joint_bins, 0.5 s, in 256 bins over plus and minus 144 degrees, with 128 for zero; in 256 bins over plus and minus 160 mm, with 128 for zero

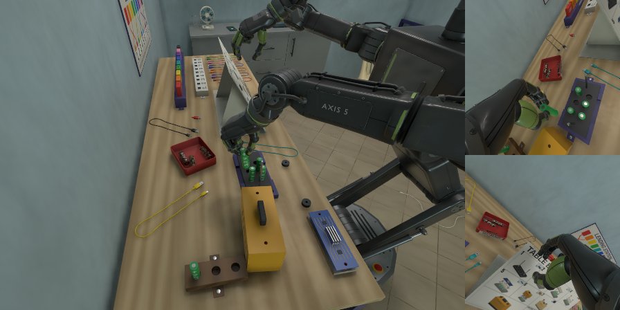R joints 102 55 -72 117 63 -100 53, 486 -258 306, 12 -22 -97, 99 -5 13, 36, tips 15 21 124, 23 72 125, 7 72 125, -10 40 66, -21 39 59. L joints 107 29 -105 83 101 -54 18, 563 62 175, -14 0 -99, -79 61 11, 9, tips 15 -35 124, 24 -60 125, 6 -59 125, -10 -43 56, -22 -41 51. Torso joints 367. Base. Camera 671 503 566, -13 -73 -67, -98 18 0

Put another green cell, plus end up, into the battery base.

121 152 132 140 141 141 123 96 128 128 128 128 128 128 128 128 128 128 128 128 128 128 128 126 122 125 130 124 132 137 0 128 129 129 128 128 128 128 127 128 128 128 128 128 128 128 128 128 128 128
